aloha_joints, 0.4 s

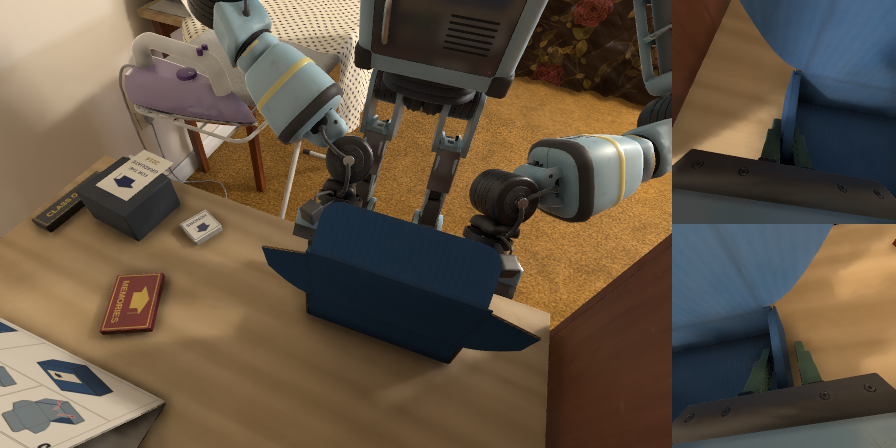R joints 84 13 -116 80 33 -56 99, 552 -62 31, 61 0 -80, 1 -100 1, 30. L joints 55 31 -73 89 18 -63 64, 543 164 28, 60 0 -80, -4 -100 -4, 10. Torso joints 507. Base. Camera 838 42 565, -60 -17 -78, -33 94 4
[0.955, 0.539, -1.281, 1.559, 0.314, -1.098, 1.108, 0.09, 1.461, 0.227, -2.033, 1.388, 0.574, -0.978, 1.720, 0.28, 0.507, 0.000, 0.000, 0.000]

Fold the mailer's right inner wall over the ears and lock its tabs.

[0.948, 0.537, -1.288, 1.555, 0.294, -1.094, 1.112, 0.00, 1.556, 0.311, -2.015, 1.604, 0.588, -1.076, 1.753, 0.28, 0.507, 0.000, 0.000, 0.000]
